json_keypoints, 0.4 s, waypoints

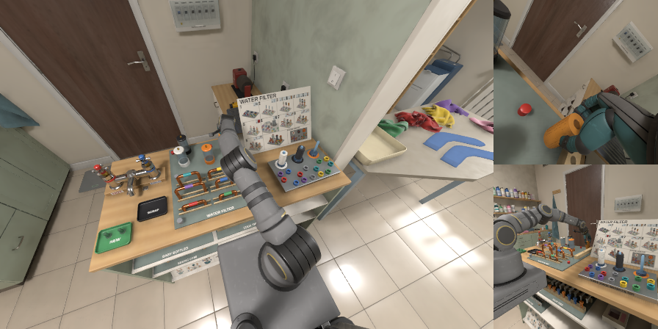R 733 37 921, 10 0 -100, 100 1 10, 29, tips 13 17 104, 18 59 105, 4 58 105. Base. Head -19 51. Camera 13 134 1543, 60 -20 -78, -32 -95 0
{"arm": {"points": [720.9, 36.5, 1040.3, 708.3, 36.7, 918.5, 757.1, 37.0, 923.3], "thumb": [12.7, 16.8, 104.2], "index": [17.5, 59.2, 105.0], "middle": [3.6, 57.7, 104.8]}, "base": [0.0, 0.0, 0.000], "head": [-0.330, 0.890]}

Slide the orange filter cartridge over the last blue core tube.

{"arm": {"points": [692.6, 21.1, 1107.1, 687.2, 21.3, 986.0, 721.7, 21.6, 989.4], "thumb": [13.5, 24.5, 103.1], "index": [17.1, 54.4, 104.1], "middle": [3.7, 55.1, 104.1]}}
